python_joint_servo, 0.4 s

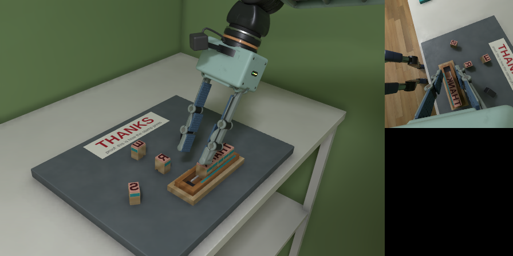R joints 51 76 72 79 -44 73 -88, 571 -22 104, -11 44 -89, 97 24 0, 38. Torso joints 398. Camera 122 300 493, 70 -48 -54, -54 -84 6
arm.servo_j([0.894, 1.325, 1.260, 1.387, -0.773, 1.269, -1.536])
arm.gripper.move(0.038)
torso.move(0.398)

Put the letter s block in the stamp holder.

arm.servo_j([0.807, 1.135, 1.150, 1.687, -0.807, 0.817, -0.823])
